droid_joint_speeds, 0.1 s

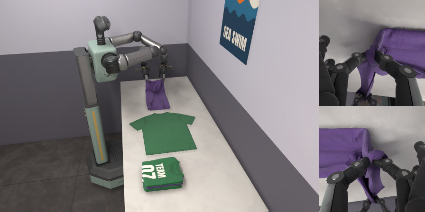R joints 96 -5 -105 93 -72 -4 114, 455 114 944, 15 5 -99, 25 96 9, 1, tips 0 -11 143, 23 78 145, 0 7 145, -23 85 143. L joints 100 4 -120 68 -72 19 -131, 603 69 944, -3 10 -99, -25 -96 -9, 1, tips 0 12 144, 23 -77 145, 0 -7 145, -23 -78 145. Torso joints 787. Base. Camera -219 -1788 1939, 33 78 -54, 92 -39 -1

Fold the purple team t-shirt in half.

[0.00, -0.13, -0.01, -0.17, 0.02, 0.04, -0.03, 1.00, 0.000, 0.000, 0.000, 0.000, 0.000, 0.000, 0.000, 0.000, 0.000, 0.000, 0.000, 0.000, 0.01, 0.10, -0.02, 0.05, 0.02, -0.01, -0.05, 1.00, 0.000, 0.000, 0.000, 0.000, 0.000, 0.000, 0.000, 0.000, 0.000, 0.000, 0.000, 0.000, 0.001, -0.013, -0.053, -0.01]
